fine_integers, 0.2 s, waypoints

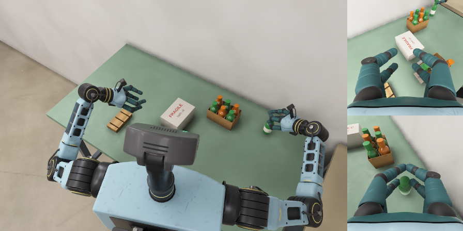R 590 -358 122, 60 60 -53, 70 -71 0, 0, tips 19 -4 131, 19 9 131, -19 17 131, -19 -18 131. L 503 215 211, 44 -70 -57, -84 -54 1, 30, tips 19 23 131, 19 -23 131, -19 -24 131, -19 24 131. Base. Camera -200 -96 1141, 57 13 -81, 20 -98 -2
58985,-35800,12168,-22813,-9343,-12645,0,1857,-411,13098,1857,851,13082,-1857,1692,13081,-1857,-1845,13083,50341,21480,21061,21404,-11678,11206,3023,1857,2332,13085,1857,-2312,13130,-1857,-2389,13131,-1857,2368,13107,0,0,0

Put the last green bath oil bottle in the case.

57771,-33046,14344,-21903,-10530,-12125,0,1857,-62,12984,1857,378,12873,-1857,1204,12930,-1857,-1422,12948,54013,23614,22877,22439,-10658,11665,3024,1857,2301,13111,1857,-2319,13125,-1857,-2378,13123,-1857,2376,13101,4,-15,3
